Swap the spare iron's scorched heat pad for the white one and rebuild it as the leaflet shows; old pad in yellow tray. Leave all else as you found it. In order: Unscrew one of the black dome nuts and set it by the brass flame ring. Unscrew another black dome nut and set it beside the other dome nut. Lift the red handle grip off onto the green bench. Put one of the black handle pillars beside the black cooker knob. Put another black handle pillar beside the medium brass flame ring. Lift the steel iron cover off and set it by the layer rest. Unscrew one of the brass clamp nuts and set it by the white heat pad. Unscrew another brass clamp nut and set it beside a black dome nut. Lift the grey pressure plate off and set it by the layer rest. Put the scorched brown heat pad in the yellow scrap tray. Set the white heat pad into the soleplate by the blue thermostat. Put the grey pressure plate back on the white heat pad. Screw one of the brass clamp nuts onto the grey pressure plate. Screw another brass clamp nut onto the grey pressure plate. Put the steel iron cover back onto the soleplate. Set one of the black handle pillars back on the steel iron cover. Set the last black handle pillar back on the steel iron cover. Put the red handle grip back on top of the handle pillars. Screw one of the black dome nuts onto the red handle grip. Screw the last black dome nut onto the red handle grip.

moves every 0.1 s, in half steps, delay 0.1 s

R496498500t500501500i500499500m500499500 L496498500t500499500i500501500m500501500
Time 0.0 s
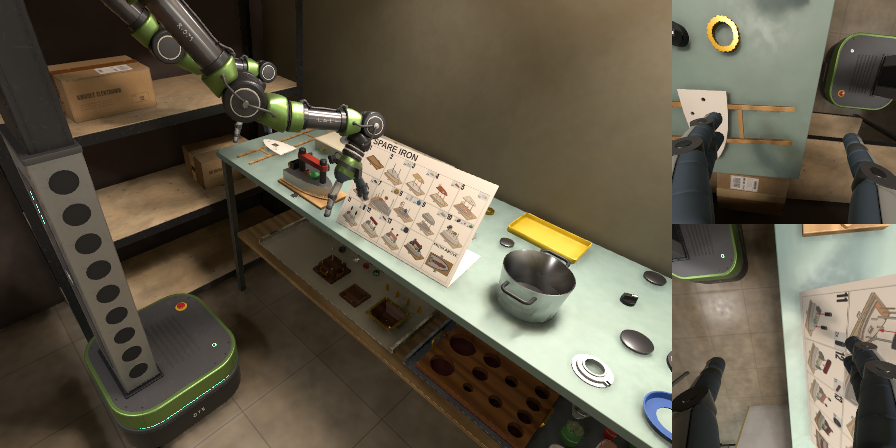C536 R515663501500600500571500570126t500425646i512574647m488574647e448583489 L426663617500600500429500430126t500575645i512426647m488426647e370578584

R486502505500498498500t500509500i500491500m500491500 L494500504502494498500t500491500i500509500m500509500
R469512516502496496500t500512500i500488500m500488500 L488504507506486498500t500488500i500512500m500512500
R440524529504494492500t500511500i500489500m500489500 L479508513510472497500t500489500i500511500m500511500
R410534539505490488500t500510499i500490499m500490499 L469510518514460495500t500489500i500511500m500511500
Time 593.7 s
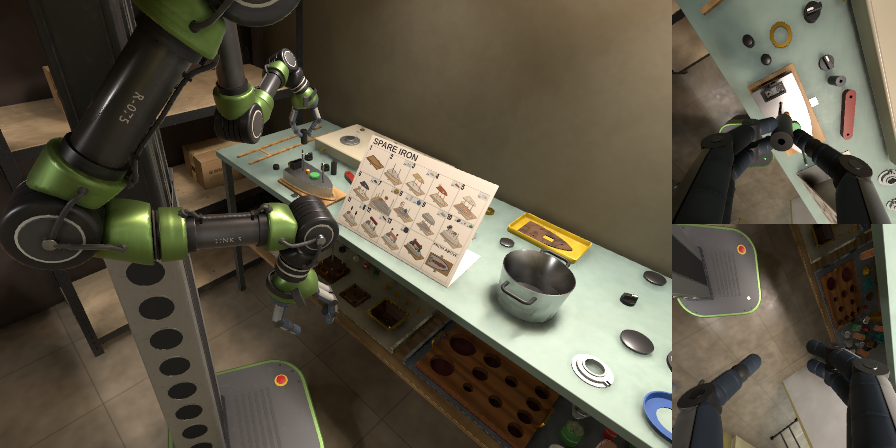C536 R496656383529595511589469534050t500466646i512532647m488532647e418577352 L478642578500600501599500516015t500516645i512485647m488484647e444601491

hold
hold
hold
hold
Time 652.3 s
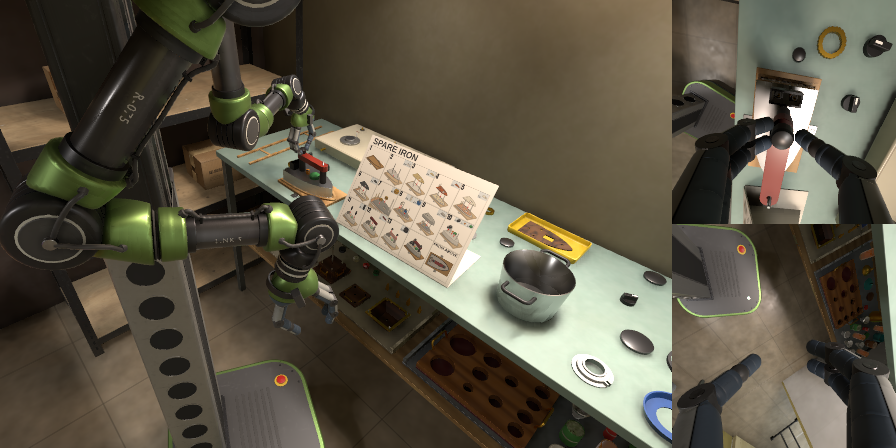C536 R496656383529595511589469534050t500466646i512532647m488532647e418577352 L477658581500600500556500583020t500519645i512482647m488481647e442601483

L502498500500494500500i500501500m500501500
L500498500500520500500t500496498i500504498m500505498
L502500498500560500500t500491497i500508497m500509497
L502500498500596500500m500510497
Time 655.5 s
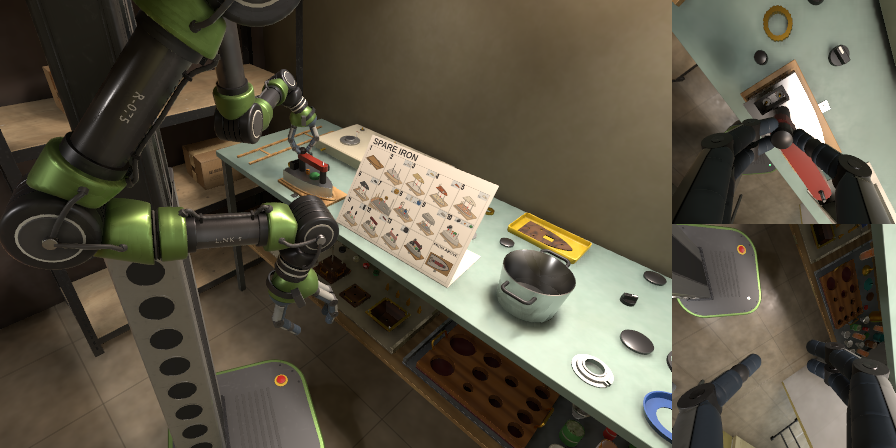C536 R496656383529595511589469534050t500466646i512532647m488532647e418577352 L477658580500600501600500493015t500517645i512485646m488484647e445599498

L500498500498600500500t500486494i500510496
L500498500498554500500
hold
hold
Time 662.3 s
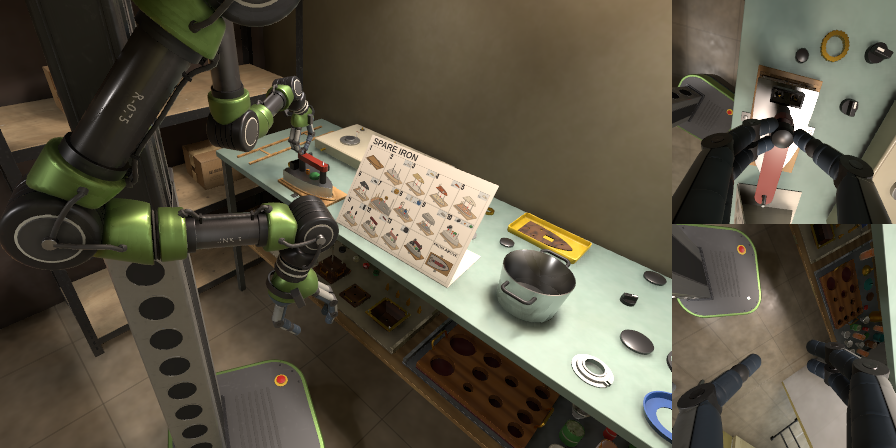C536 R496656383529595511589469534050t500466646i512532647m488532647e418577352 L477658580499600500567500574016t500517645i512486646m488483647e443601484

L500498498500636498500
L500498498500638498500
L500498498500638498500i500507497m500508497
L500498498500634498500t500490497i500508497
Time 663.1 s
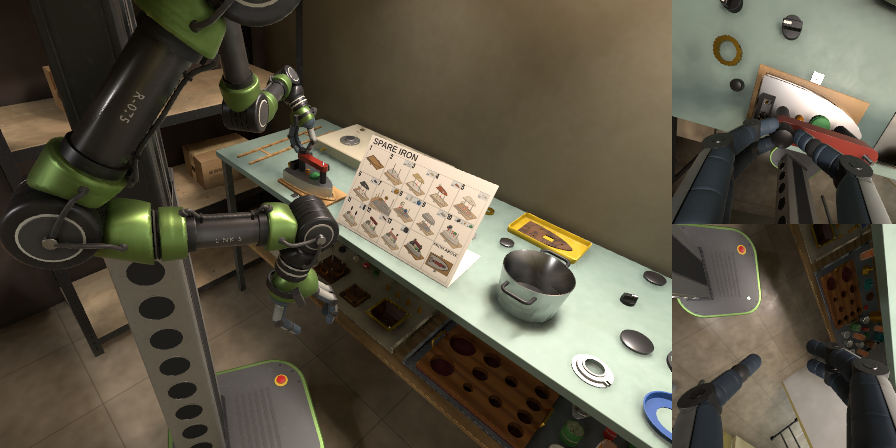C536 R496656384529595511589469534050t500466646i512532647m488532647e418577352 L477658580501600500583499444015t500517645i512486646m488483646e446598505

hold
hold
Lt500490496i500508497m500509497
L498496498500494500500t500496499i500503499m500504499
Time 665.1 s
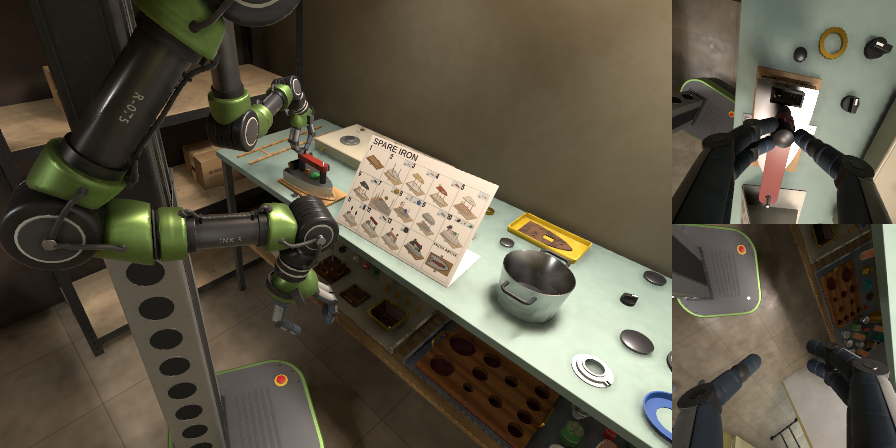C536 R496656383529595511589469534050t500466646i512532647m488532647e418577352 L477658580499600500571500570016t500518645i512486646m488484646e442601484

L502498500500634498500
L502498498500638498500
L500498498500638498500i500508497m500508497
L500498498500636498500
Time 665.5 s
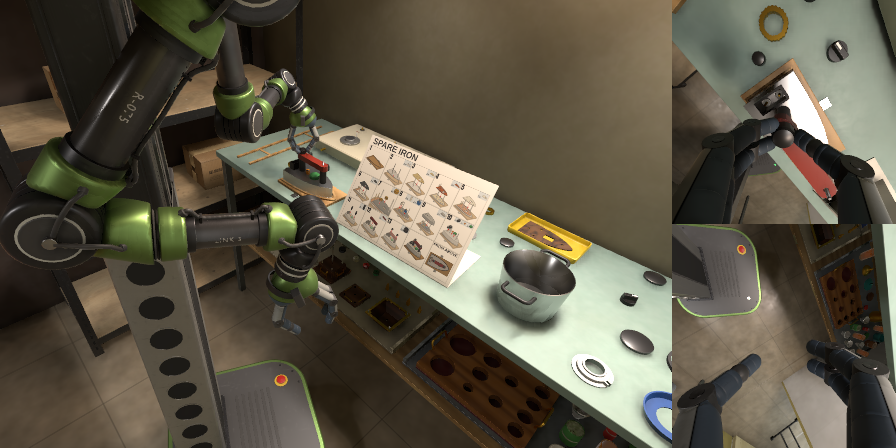C536 R496656384529595511589469534050t500466646i512532647m488532647e418577352 L477658580500600501599500487015t500518644i512486646m488485646e445600497

L500498498500608498500t500496499i500504499m500504499
L500496498498564500500t500501500i500499500m500499500
L500498498498498500500t500502500i500498500m500498500
L500498500500434502500t500502500i500498500m500498500
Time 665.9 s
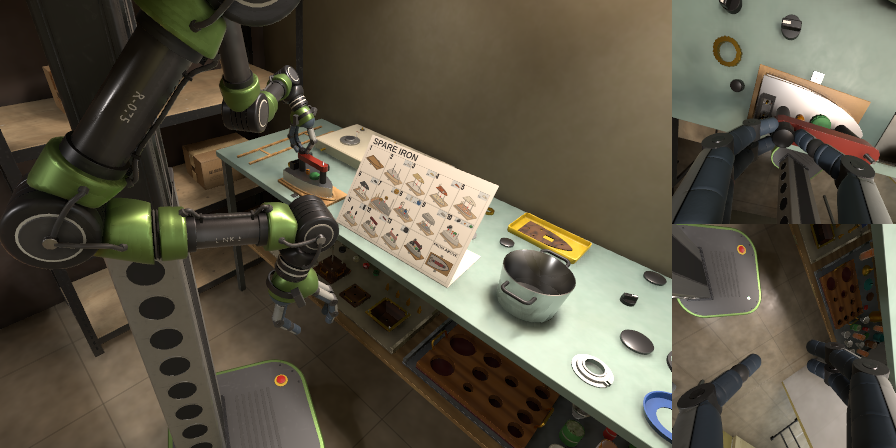C536 R496656384529595511589469534050t500466646i512532647m488532647e418577352 L477658580501600500584500445019t500520645i512485646m488483646e446598505

L500498500500388500500
L500498498500368500500
L500498498500362500500
L500498498502362500500
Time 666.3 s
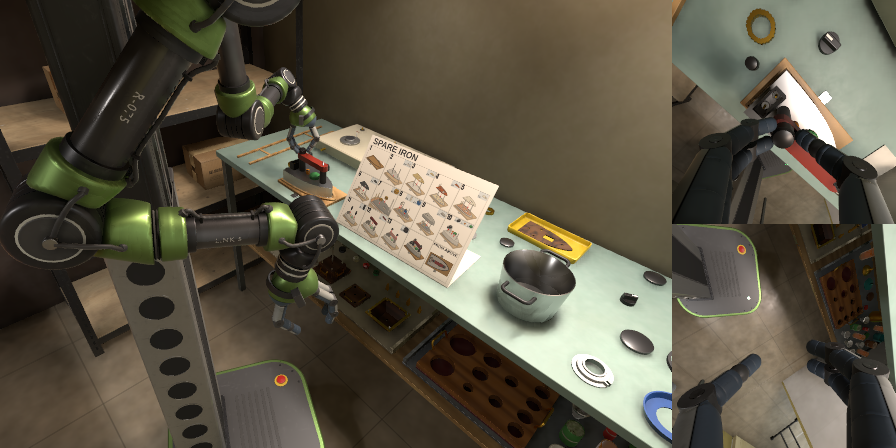C536 R496656383529595511589469534050t500466646i512532647m488532647e418577352 L477658580500600499599501514021t500521645i512484646m488482647e444600493

L500498500502364500500t500499500
L500498500504368500500t500498500i500499500m500499500
L500498502504392500500t500501501m500505500
L502498500504434500500
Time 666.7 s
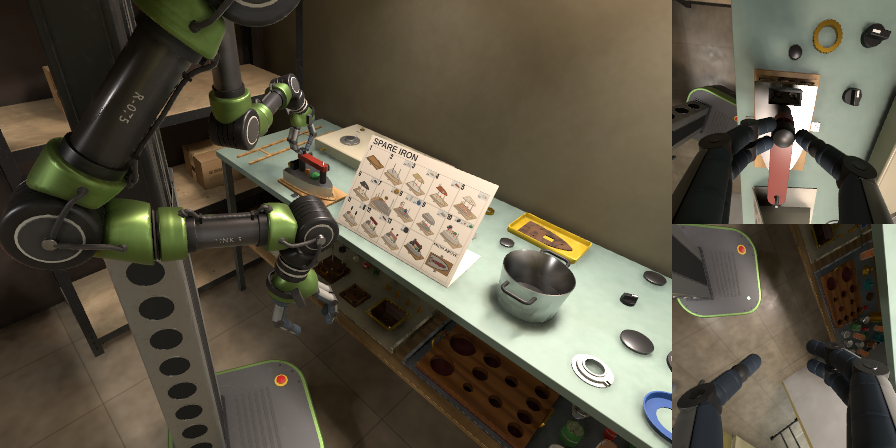C536 R496656383529595511589469534050t500466646i512532647m488532647e418577352 L477658580499600499561501580021t500520645i512483646m488482647e443601484

Lm500502500
Lt500496499i500503499m500502499
L500500500500520500500t500491497i500507498m500505497
L500500500500560500500t500488495i500510497m500508496
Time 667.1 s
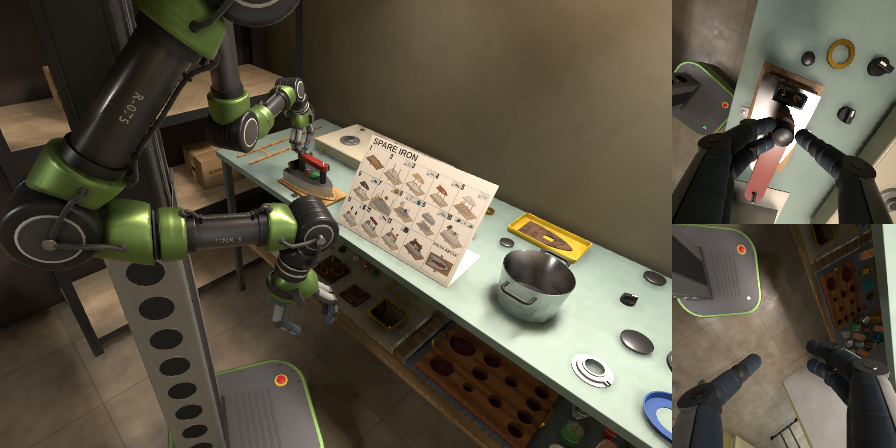C536 R496656383529595511589469534050t500466646i512532647m488532647e418577352 L477658580500600500552500585018t500519645i512484646m488484647e442601483

L500500500500598500500t500493497i500507498m500506498
L500498500500622500500
L500498498500632498500t500492498i500507498m500506499
L500498500500636498500t500491497m500507498
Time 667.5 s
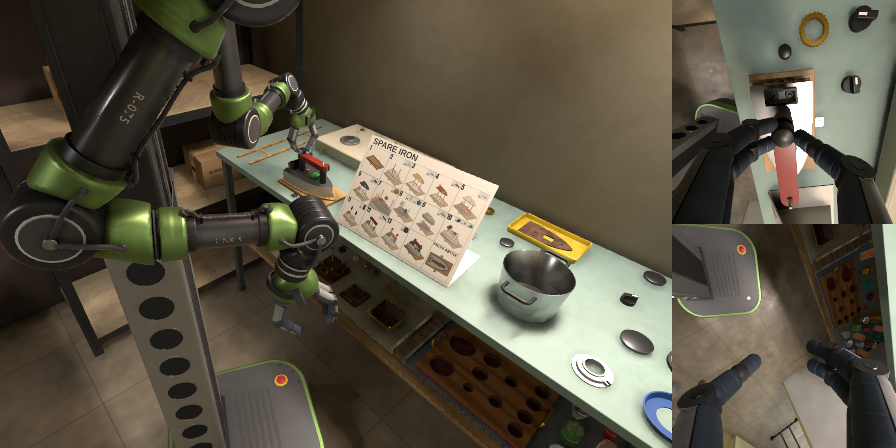C536 R496656383529595511589469534050t500466646i512532647m488532647e418577352 L477658580499600500593501537016t500518644i512485646m488485646e443601489

L500498500500638498500t500490497i500508498
L500498500498638498500i500508497
L500498498498624498500
L500498498498584498500
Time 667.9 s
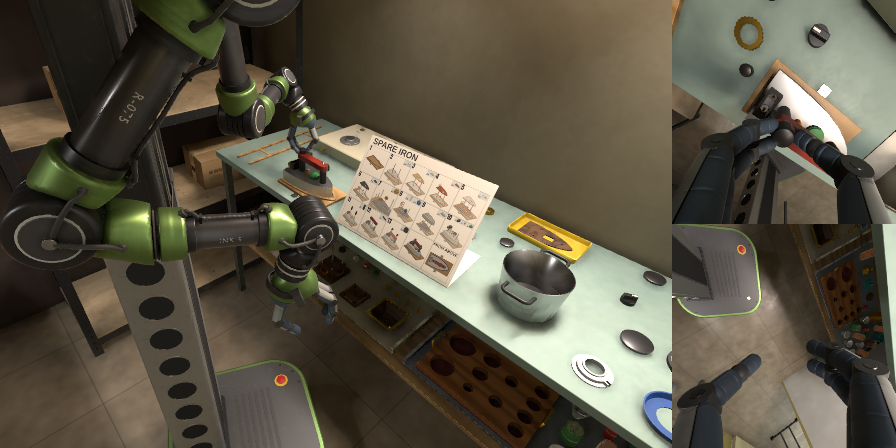C536 R496656383529595511589469534050t500466646i512532647m488532647e418577352 L477658580500600501591500458015t500518644i512485646m488485646e446599502

hold
hold
hold
hold
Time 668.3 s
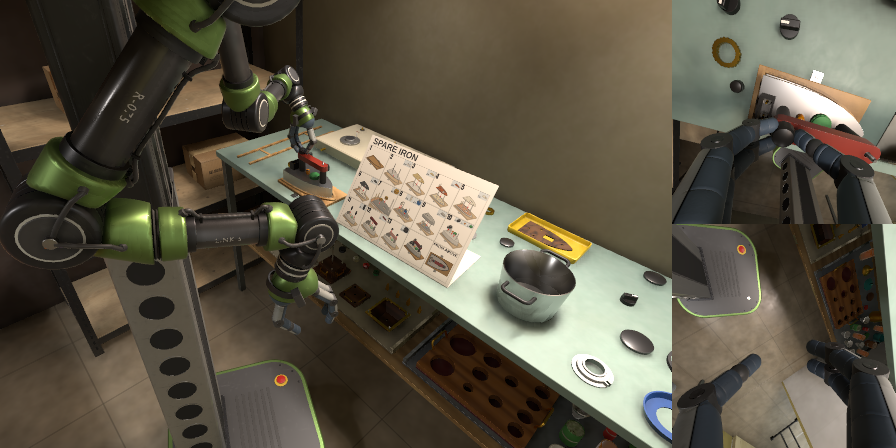C536 R496656384529595511589469534050t500466646i512532647m488532647e418577352 L477658580501600501582500443015t500518645i512485646m488485646e446598505

Lt500491497m500506498
L500498498500494500500t500496499i500503499m500503499
L500498498500456500500t500501500i500499500m500499500
L500498498500412500500t500502500i500498500m500498500
L500498498500378500500t500502500i500498500m500498500
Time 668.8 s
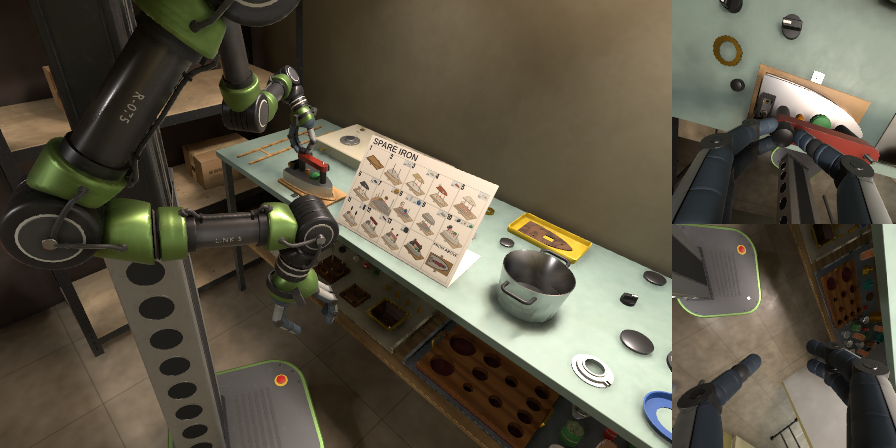C536 R496656384529595511589469534050t500466646i512532647m488532647e418577352 L477658580501600500586500449017t500518645i512485646m488484646e446598504

L500498498500366500500
L500498498500362500500
L500498500502362500500
L500498500502366500500
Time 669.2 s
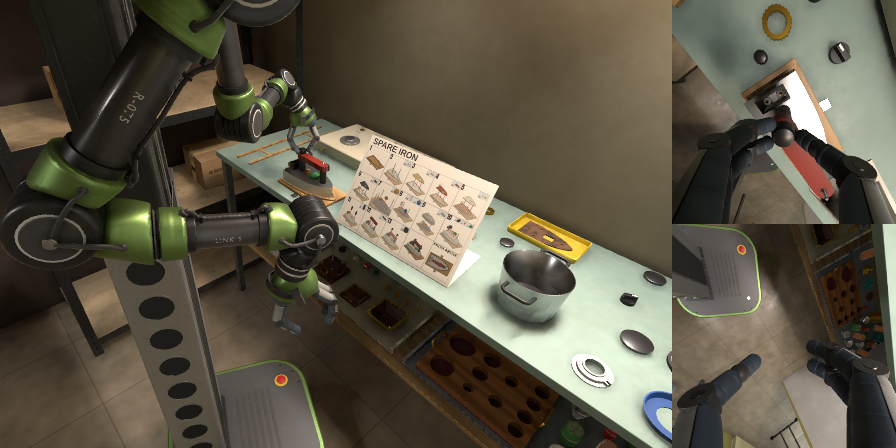C536 R496656383529595511589469534050t500466646i512532647m488532647e418577352 L477658580499600499595501532021t500521645i512483646m488482646e443601489

L500498500504374498500t500499500i500502500m500502500
L500498500504408498500t500501500i500504500m500504500
hold
Li500504500m500499500
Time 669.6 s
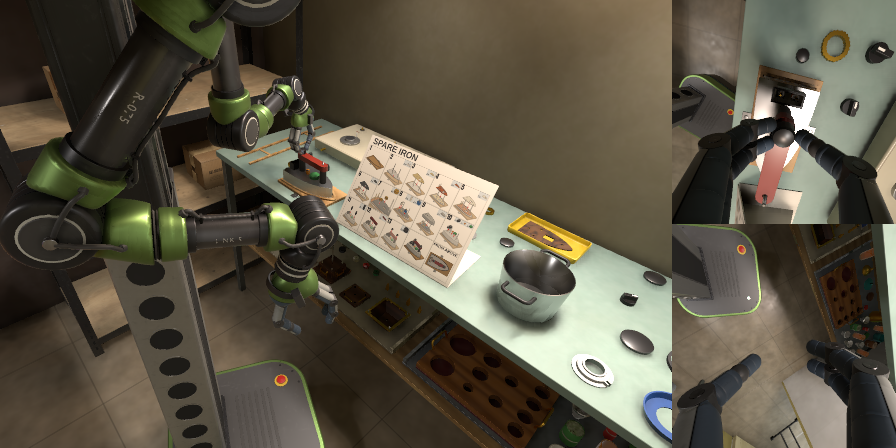C536 R496656383529595511589469534050t500466646i512532647m488532647e418577352 L477658580500600500557500582020t500521645i512484646m488483647e442601483

L502500500500500500500t500499500i500501500m500502499
L502500500500534500500t500494498i500504498m500505498
L502500498498574500500t500489497i500507497m500509497
L500500498500610500500t500491497
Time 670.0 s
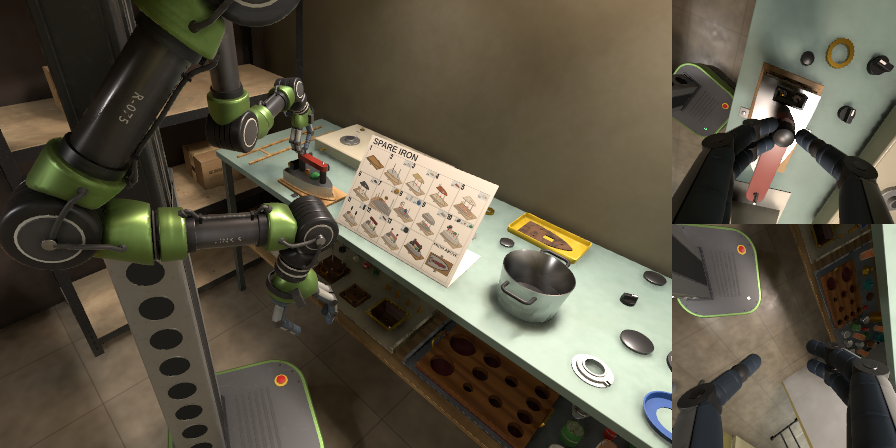C536 R496656383529595511589469534050t500466646i512532647m488532647e418577352 L477658580500600500559500581018t500520645i512486646m488484646e442601484

L500498498500628500500t500494498i500505498m500505498
L502498498500636498500
L502498498500638498500t500493498
L502498498500638498500t500492498i500507498m500506499
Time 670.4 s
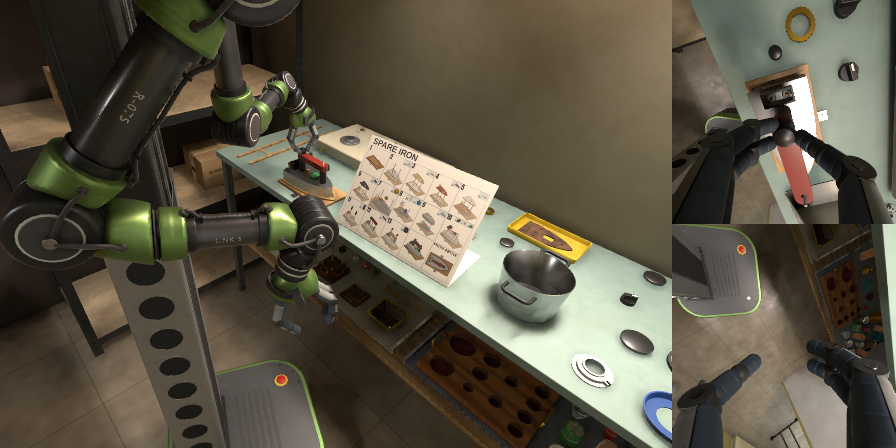C536 R496656384529595511589469534050t500466646i512532647m488532647e418577352 L477658580499600500598501518017t500519644i512485646m488485646e444600493

L500498500500636498500t500491497i500509497m500506498
L500498500498608500500t500496499i500505499m500502500
L500498500498564500500t500501500i500501500m500498500
L502498500500498500500t500503500i500499499m500496500
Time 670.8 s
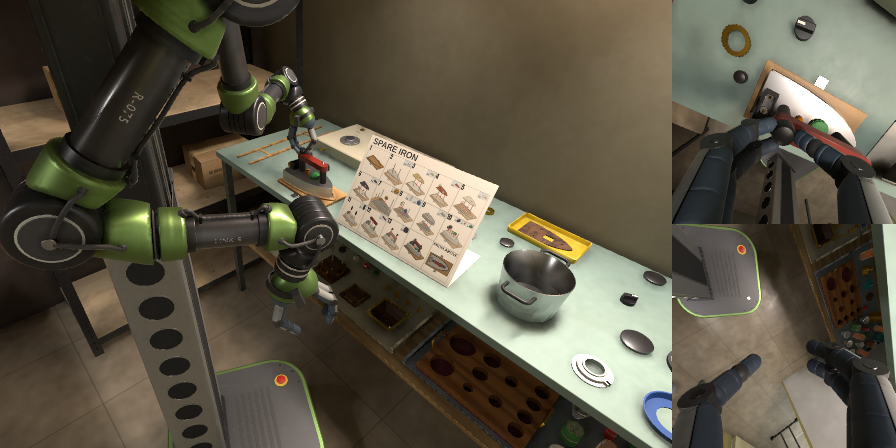C536 R496656383529595511589469534050t500466646i512532647m488532647e418577352 L477658580501600500585500448016t500518644i512483647m488488645e446598505

L502498502500434500500i500500499
L500498502500408500500
L500498500500416500500t500499500
L500498498502438500500t500498500
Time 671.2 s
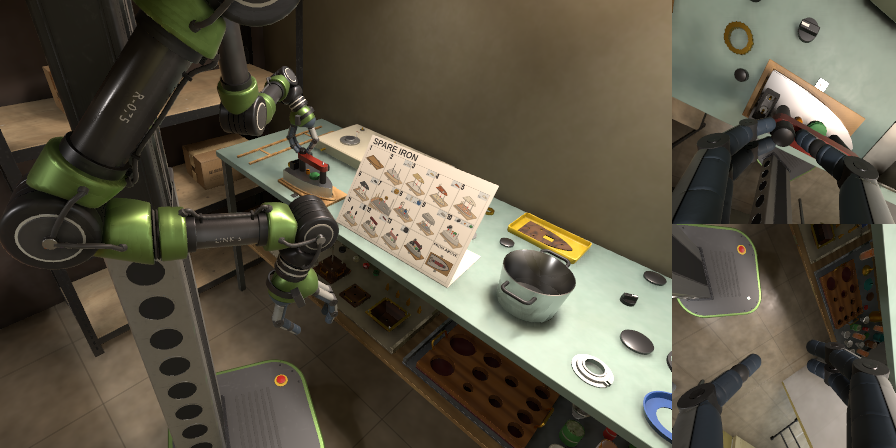C536 R496656384529595511589469534050t500466646i512532647m488532647e418577352 L477658580501600500597499477021t500521644i512483646m488484646e445599498

L500498498502450500500
L500498500502454500500
L500500500500454500500
L500500500500436500500t500498500m500501500
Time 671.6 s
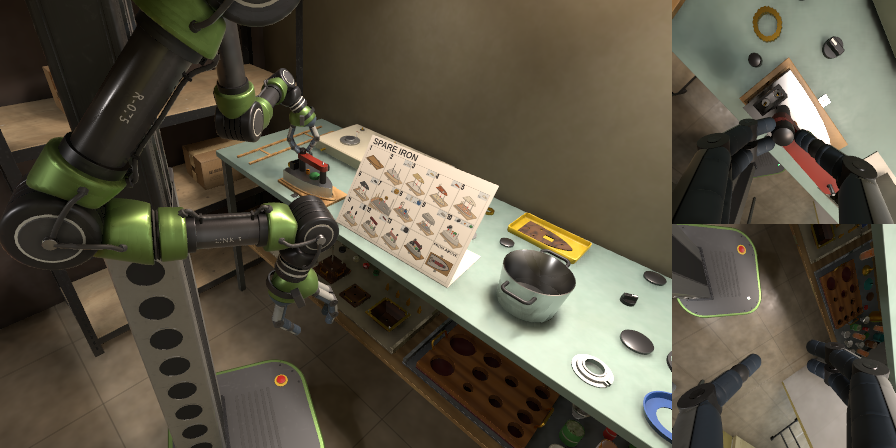C536 R496656383529595511589469534050t500466646i512532647m488532647e418577352 L477658580500600500600500509020t500520645i512482646m488483646e444600493

L498500498500406500500
L498500498500382500500
L500498498502374500500
L500498500502392500500t500501501i500504501m500503501
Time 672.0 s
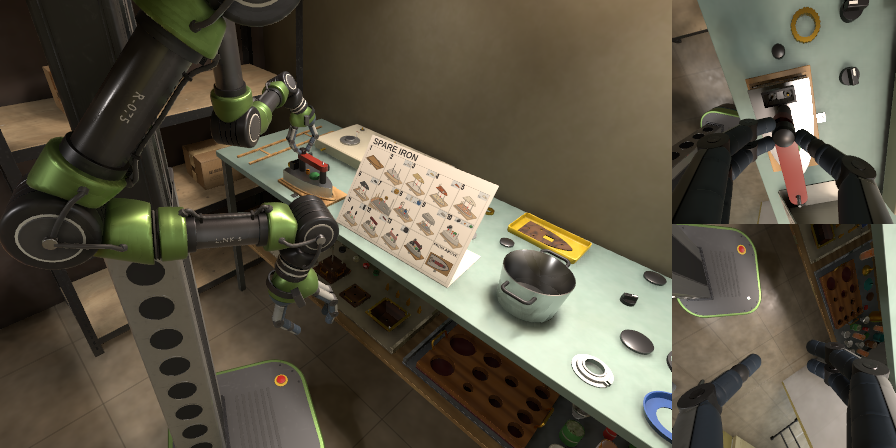C536 R496656383529595511589469534050t500466646i512532647m488532647e418577352 L477658580500600499579501561020t500520645i512483646m488484646e443601485

L500498502502434500500t500501500
Li500504500m500498500
L500498500m500498500
L500498500500520500500t500495499i500504499m500504499
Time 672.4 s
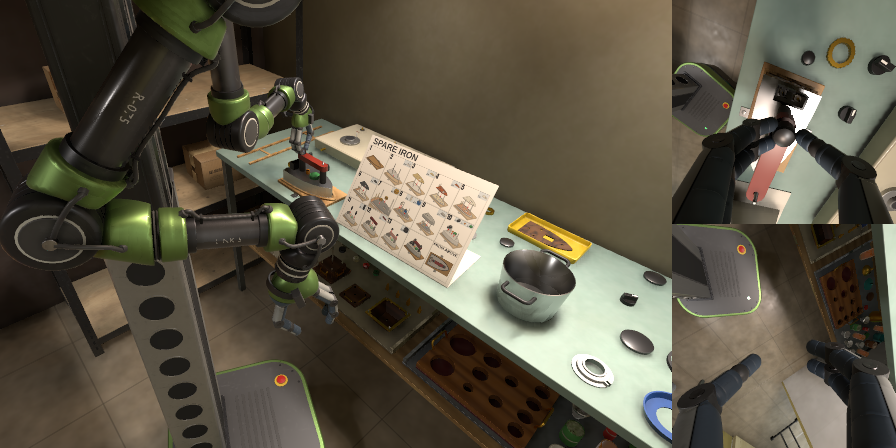C536 R496656383529595511589469534050t500466646i512532647m488532647e418577352 L477658580500600500550500586020t500521645i512485647m488483647e442601483

L500500498500560500500t500491498i500506498m500508498
L500500498500596500500t500494498i500505498m500506498
L502500498500622500500t500494498i500505498
L502500496500632498500t500493498i500506498m500505499
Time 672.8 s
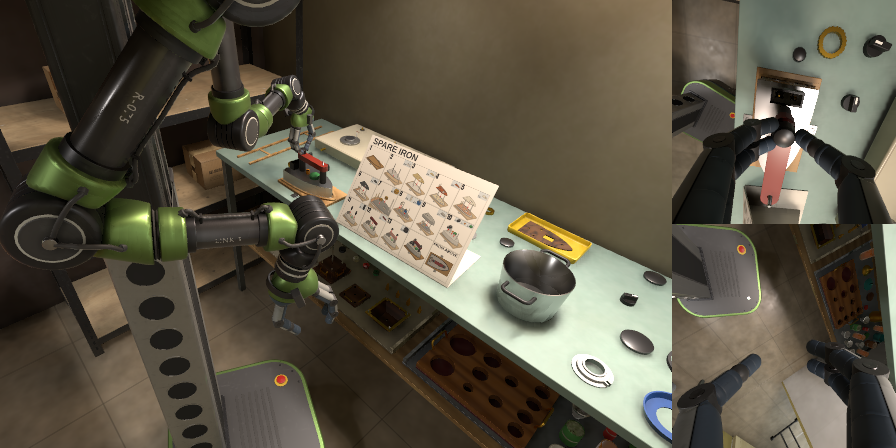C536 R496656383529595511589469534050t500466646i512532647m488532647e418577352 L477658580499600500578501562017t500520645i512486647m488486646e443601487

L502498498500636498500t500492497i500507497
L500496500500638498500
L500498500500638498500t500491497i500509496
L500496502500624498500t500491497i500513495
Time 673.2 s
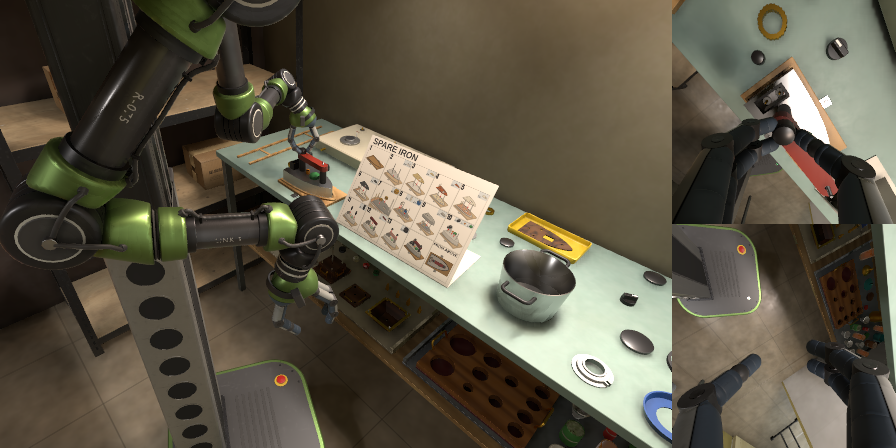C536 R496656383529595511589469534050t500466646i512532647m488532647e418577352 L477658579499600500599501486015t500518644i512483647m488490645e445599499

L502496504500582498500t500491497i500516494
hold
Lm500502499
hold
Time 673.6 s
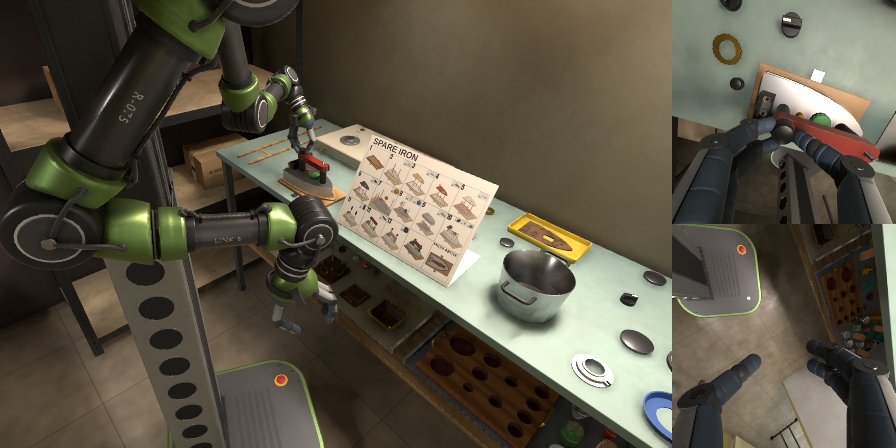C536 R496656384529595511589469534050t500466646i512532647m488532647e418577352 L477658579501600500582499443015t500518644i512483647m488489646e446598505

hold
L500498498500500500500
hold
hold
